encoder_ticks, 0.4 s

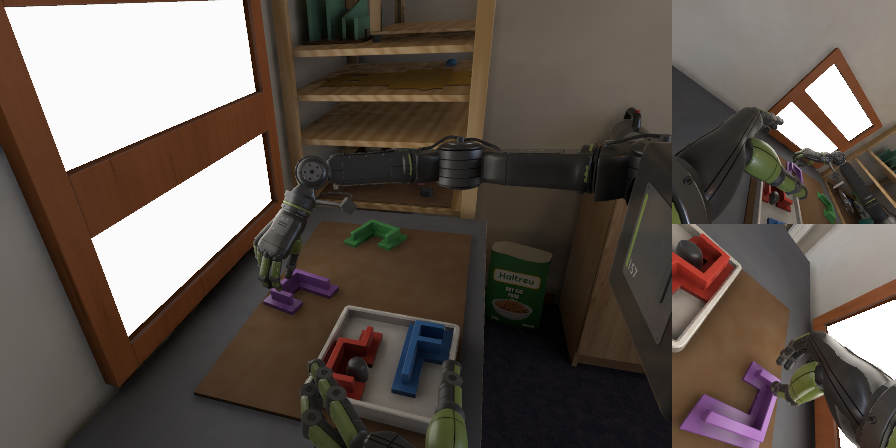R joints 84 16 -80 40 106 -62 -62, 675 -97 79, 18 -5 -98, 25 97 0, 26, tips 15 26 125, 24 67 125, 6 67 125, -10 40 66, -22 39 59. L joints 3 26 45 135 88 -71 63, 380 283 283, 36 -93 -4, -93 -36 -8, 96, tips 15 12 123, 21 -106 124, 4 -106 125, -13 -107 122, -28 -104 102. Torso joints 320. Base. Camera 321 544 570, 30 -84 -46, -95 -31 -6
3008,2235,1142,2506,3249,1341,1342,26,15,26,125,24,67,125,6,67,125,-10,40,66,-22,39,59,2082,2341,2563,3586,3048,1236,2762,96,15,12,123,21,-106,124,4,-106,125,-13,-107,122,-28,-104,102,320,0,0,2048

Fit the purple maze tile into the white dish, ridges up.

2992,2229,1150,2487,3249,1346,1313,25,15,26,125,24,67,125,6,66,125,-10,40,65,-21,40,59,2082,2341,2563,3586,3049,1236,2761,96,15,12,123,21,-106,124,4,-106,125,-13,-107,122,-28,-104,102,320,0,0,2048
